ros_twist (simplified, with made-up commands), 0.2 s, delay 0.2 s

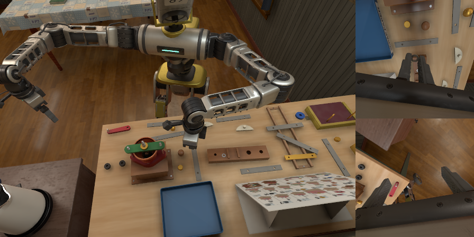R 447 -453 223, 0 0 -100, -37 -93 0, 107. L 444 158 181, 0 0 -100, -100 0 0, 15. Base. Camera 776 206 827, -55 -16 -82, -22 97 -4

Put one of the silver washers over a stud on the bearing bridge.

right_twist: {linear: {x: 0.000, y: 0.000, z: 0.000}, angular: {x: 0.00, y: 0.00, z: 0.00}}
right_gripper: {position: 0.107}
left_twist: {linear: {x: 0.040, y: -0.152, z: 0.147}, angular: {x: 0.00, y: 0.01, z: 0.29}}
left_gripper: {position: 0.009}
cmd_vel: {linear: {x: 0.000, y: 0.000}, angular: {z: 0.00}}
